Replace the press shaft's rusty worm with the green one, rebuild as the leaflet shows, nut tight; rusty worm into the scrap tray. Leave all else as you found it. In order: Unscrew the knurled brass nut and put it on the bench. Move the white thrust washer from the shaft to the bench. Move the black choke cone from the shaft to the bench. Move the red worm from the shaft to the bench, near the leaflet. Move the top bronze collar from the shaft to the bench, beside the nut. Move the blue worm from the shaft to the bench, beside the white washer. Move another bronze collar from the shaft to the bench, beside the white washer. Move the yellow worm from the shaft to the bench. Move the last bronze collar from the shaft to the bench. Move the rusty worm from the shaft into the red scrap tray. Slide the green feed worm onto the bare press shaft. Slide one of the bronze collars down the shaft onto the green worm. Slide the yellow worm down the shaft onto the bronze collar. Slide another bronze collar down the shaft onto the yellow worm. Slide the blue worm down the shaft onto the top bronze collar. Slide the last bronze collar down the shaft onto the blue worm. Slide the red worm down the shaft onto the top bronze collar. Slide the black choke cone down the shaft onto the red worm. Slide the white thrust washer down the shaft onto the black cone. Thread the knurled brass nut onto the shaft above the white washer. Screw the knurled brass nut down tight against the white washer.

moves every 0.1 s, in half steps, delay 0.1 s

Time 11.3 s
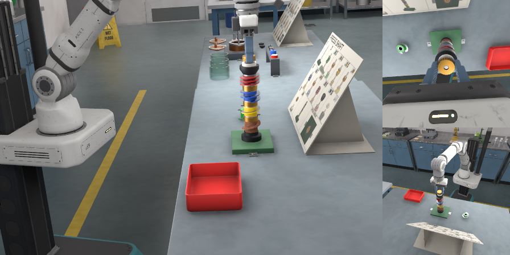C519 R536585634500600500496500400037e446526659

R498500500500376500500
R498500500498374500500
R498500500498374500500
R500500500498374500500
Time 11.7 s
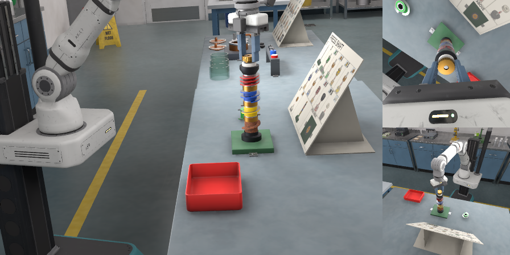C519 R536585634500600500575500434037e445526659

R500500500498374500500
R500500500498372500500
R500500500500372500500
R500500500500374500500
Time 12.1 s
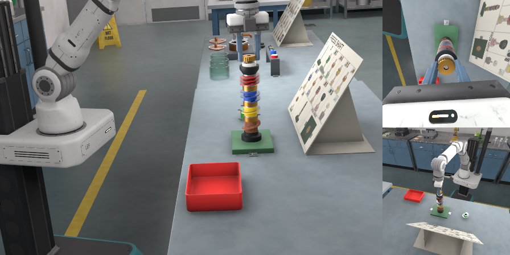C519 R535585634500600500598500518037e445526659

R500500500498374500500
R500500500498374500500
R500500500498374500500
R500500500498374500500
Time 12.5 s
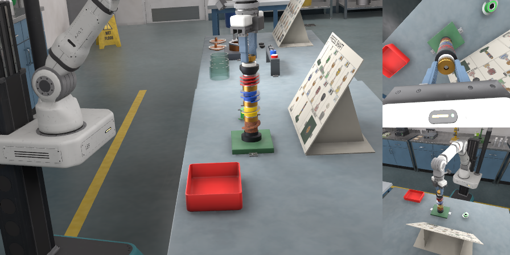C519 R535585634500600500547499588037e445526659

R500500500498374500500
R502500500496374501500
R500500500496372501500
R500500500498372500500
